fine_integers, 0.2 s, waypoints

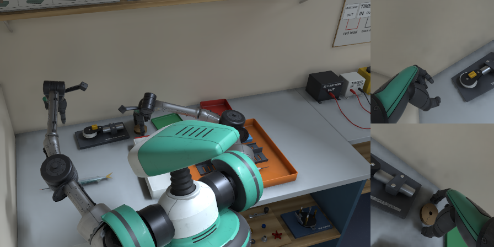R 681 -209 17, 0 1 -100, 94 -34 0, 72, tips 15 3 124, 24 90 125, 6 91 125, -10 40 66, -22 39 59. L 764 92 154, 0 -1 -100, -97 26 -1, 25, tips 15 -19 124, 15 -74 125, 7 -44 74, -10 -40 66, -21 -39 60. Base. Camera -539 532 1113, 62 -50 -60, -61 -79 3
68099,-20894,1743,-25674,-18034,-55,7227,1458,308,12440,2422,9013,12534,631,9057,12536,-1014,4049,6577,-2163,3929,5942,76422,9164,15417,19158,-24875,128,2494,1508,-1903,12448,1537,-7419,12542,654,-4375,7420,-966,-3986,6615,-2095,-3865,5965,0,0,0

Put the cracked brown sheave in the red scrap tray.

68099,-20892,1751,-25584,-18192,-80,6232,1458,804,12440,2323,8517,12534,631,8561,12536,-1020,4002,6632,-2150,3883,5967,76423,9163,15413,19158,-24874,128,2489,1520,-1913,12450,1539,-7420,12540,654,-4379,7434,-971,-3976,6604,-2133,-3974,5833,7,-11,0
